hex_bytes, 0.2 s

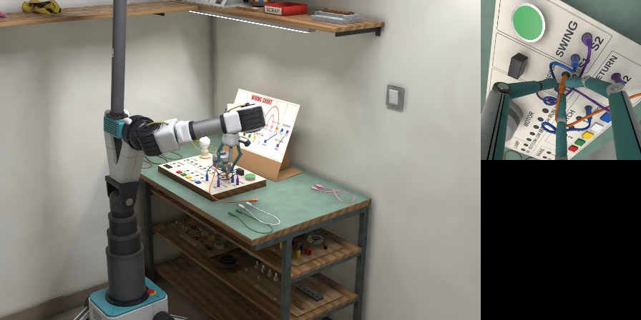R -58 1036 2730, -10 97 20, -84 3 -54, 16, tips 0 -14 200, 12 7 200, -13 9 199. Base. Camera 1935, 0 34 94, 100 0 0

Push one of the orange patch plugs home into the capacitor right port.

800800800800800800F0E80081A8007F37F380082A8057F6800800800
